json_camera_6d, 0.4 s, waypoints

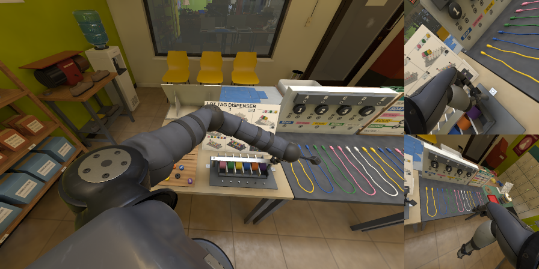R 524 72 175, 0 70 71, 72 -49 49, 96, tips 15 -12 123, 21 106 124, 4 106 125, -13 107 122, -28 104 102. L 366 129 692, 1 68 73, -36 69 -63, 9, tips 23 -31 124, 15 -65 125, 6 -45 63, -10 -43 56, -22 -42 51. Base. Head 46 45. Camera 680, 0 -70 -71
{"right": {"position": [0.524, 0.072, 0.175], "rotation": [-0.695, -0.513, 0.504, 0.719, -0.495, 0.488], "gripper": 0.096, "thumb": [0.015, -0.012, 0.123], "index": [0.021, 0.106, 0.124], "middle": [0.004, 0.106, 0.125], "ring": [-0.013, 0.107, 0.122], "little": [-0.028, 0.104, 0.102]}, "left": {"position": [0.366, 0.129, 0.692], "rotation": [0.932, 0.261, -0.252, -0.363, 0.686, -0.631], "gripper": 0.009, "thumb": [0.023, -0.031, 0.124], "index": [0.015, -0.065, 0.125], "middle": [0.006, -0.045, 0.063], "ring": [-0.010, -0.043, 0.056], "little": [-0.022, -0.042, 0.051]}, "base": [0.000, 0.000, 0.000], "head": [0.802, 0.794]}

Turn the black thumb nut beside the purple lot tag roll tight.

{"right": {"position": [0.524, 0.072, 0.175], "rotation": [-0.695, -0.513, 0.504, 0.719, -0.495, 0.488], "gripper": 0.096, "thumb": [0.015, -0.012, 0.123], "index": [0.021, 0.106, 0.124], "middle": [0.004, 0.106, 0.125], "ring": [-0.013, 0.107, 0.122], "little": [-0.028, 0.104, 0.102]}, "left": {"position": [0.366, 0.116, 0.677], "rotation": [0.928, 0.266, -0.259, -0.372, 0.683, -0.628], "gripper": 0.014, "thumb": [0.023, -0.027, 0.124], "index": [0.015, -0.069, 0.125], "middle": [0.006, -0.045, 0.063], "ring": [-0.010, -0.044, 0.056], "little": [-0.021, -0.042, 0.050]}, "base": [0.000, 0.000, 0.000], "head": [0.799, 0.794]}
